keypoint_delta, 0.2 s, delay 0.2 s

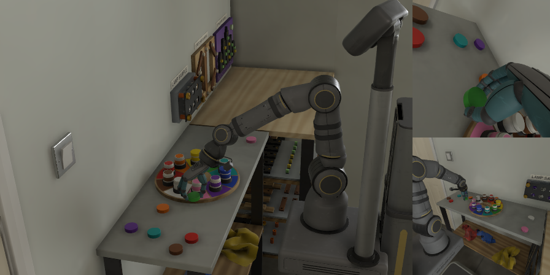R -69 898 1439, 0 100 0, -98 0 -18, 31, tips 14 18 104, 17 62 105, 3 61 105. Base. Camera 952, -2 44 90, 100 4 0

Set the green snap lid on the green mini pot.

R521471591484500500515499500t501524492i500485496m501492497 B500500500
